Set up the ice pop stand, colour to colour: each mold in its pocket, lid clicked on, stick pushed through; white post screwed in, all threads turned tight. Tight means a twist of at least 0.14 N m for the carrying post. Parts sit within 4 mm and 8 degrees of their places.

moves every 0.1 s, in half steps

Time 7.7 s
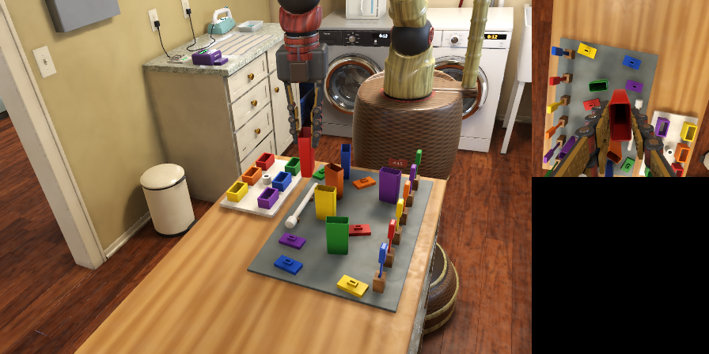C532 R511598451500600499403500524025e568511537

R464486623502508499500
R462514626502508499500
R464530623502508499500
R465540621502508499500
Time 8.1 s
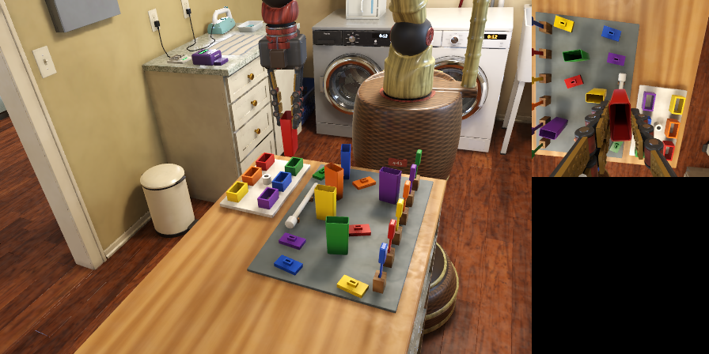C532 R503602478501600499405501530025e568502553

R467548618502508501500
R469552618502508501500
R470554615502508501500
R470556613502508499500
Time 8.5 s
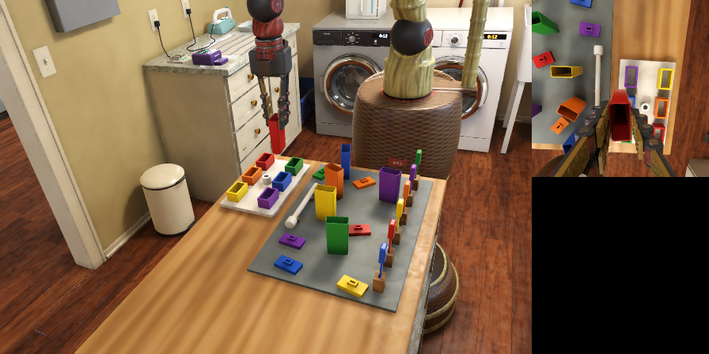C532 R496613500501600500406501535025e567499564

R470556613502508499500
R470554613501508502500
R470554615501508502500
R470554613502506501500
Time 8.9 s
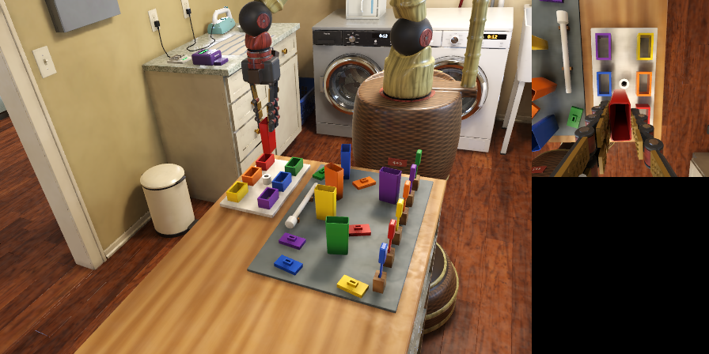C532 R489626525501600499409501541025e564499573

R469558611502506501500
R473558596502506501500
R483556569
R494542539
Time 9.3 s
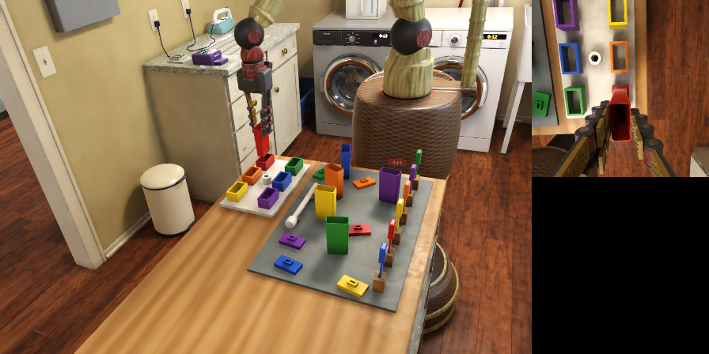C532 R483640546501600500410501544025e557502578

R500518515
hold
hold
hold
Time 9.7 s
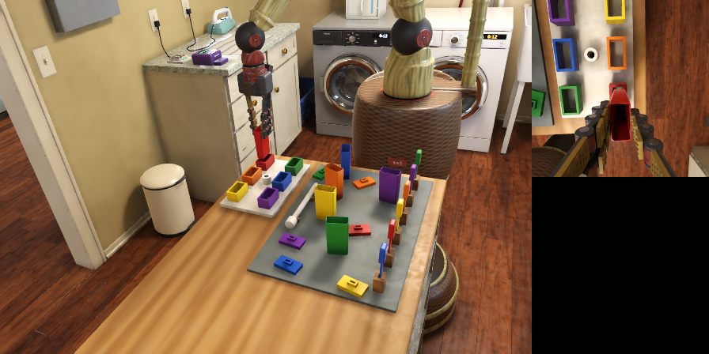C532 R483641547501600500410500544025e556503578

hold
hold
R502496499
hold
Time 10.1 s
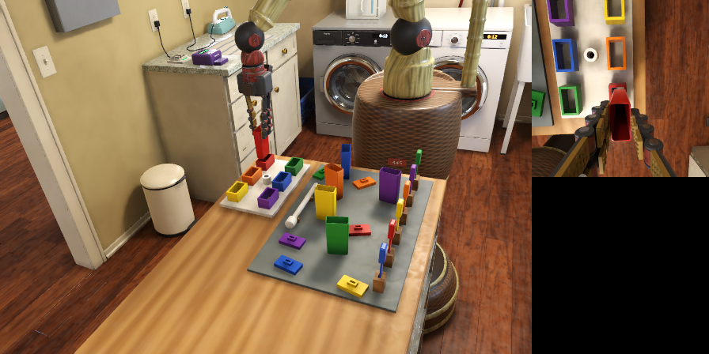C532 R483642547501600500410500544025e556503578

hold
hold
R504500501
R506502498
R508504498501502502500
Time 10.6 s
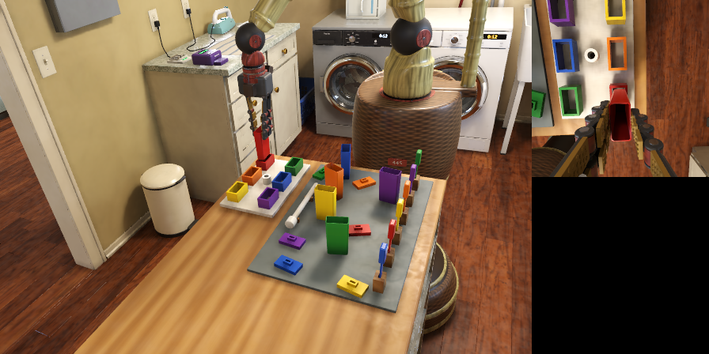C532 R483642547500600500410500544025e556503578

R506506500
R504506501
R502506501
R502508501
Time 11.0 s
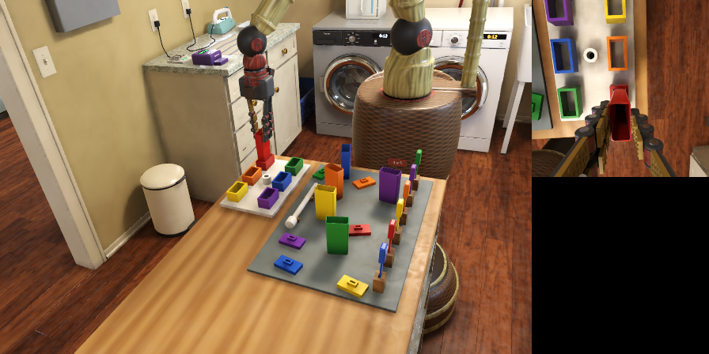C532 R483644547500600501411500545025e555504577

R502508501
R504508501
R504508501
R502508501
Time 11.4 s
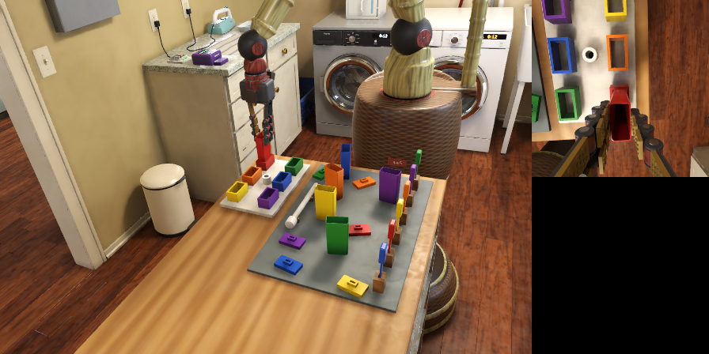C532 R484647547500600501411500545025e554505577

R502506501
R502506501
R502508499
R502508499
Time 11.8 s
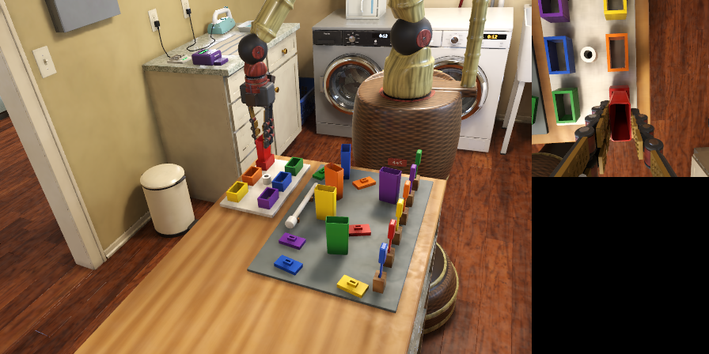C532 R483650546500600501411500545025e553506576

R502506501
R502506501
hold
hold
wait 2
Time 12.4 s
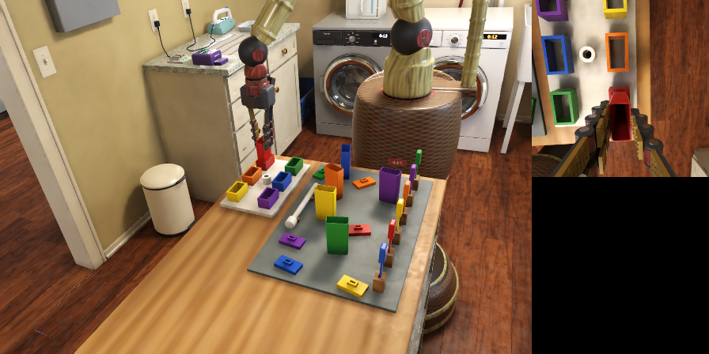C532 R483651547500600501411500545025e552507576

R502498501500500500516
hold
hold
hold
hold
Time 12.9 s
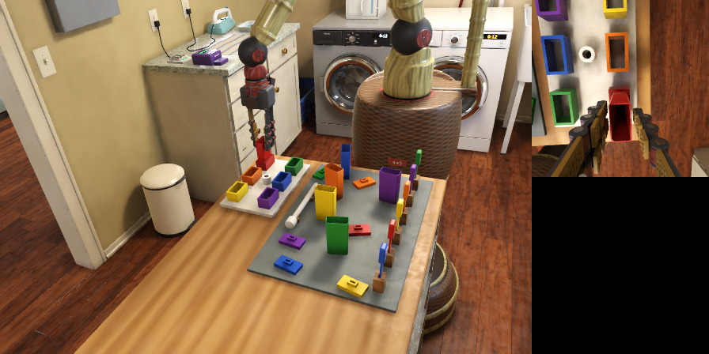C532 R483651547500600501411500545039e552507576

hold
hold
hold
R502480501
R504448501
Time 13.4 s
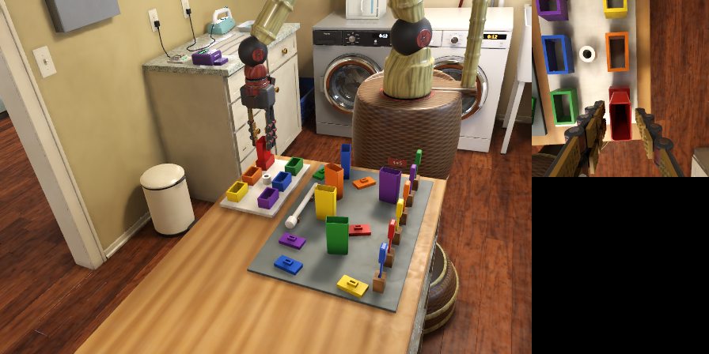C532 R483650547500600501411500545042e552506576

R521428484500490500500
R550434454500474500500
R573456431500458500500
R583480421499448498500
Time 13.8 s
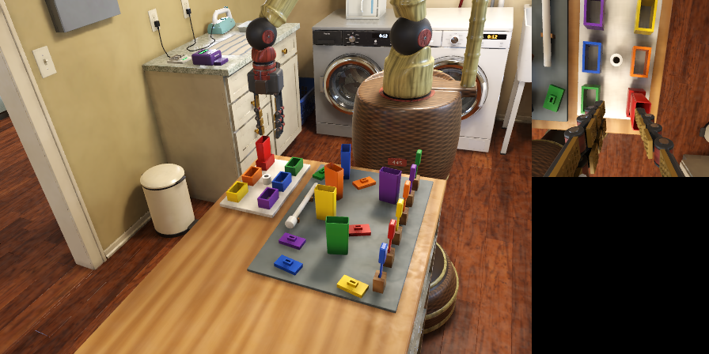C532 R492637538499600500404499528042e564500576

R586494418499442498500
R586500418499438498500
R588500417499436498500
R590500417499436498500
